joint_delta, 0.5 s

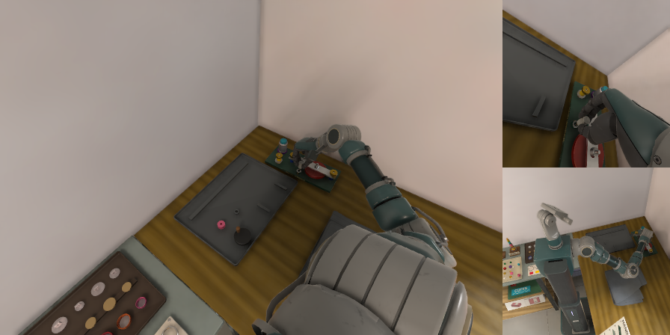R joints -20 45 40 85 63 -62 -28, 371 -597 69, 1 -1 -100, 99 -12 1, 7, tips 15 35 124, 24 57 126, 6 56 125, -10 43 56, -22 42 51. Torso joints 764. Base. Head -46 48. Camera 106 -63 683, 47 -48 -75, -72 -70 0

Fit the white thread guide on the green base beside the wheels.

R514499483477500510490493t502515495i498490496m500494497r500500500l501499500 B500500500
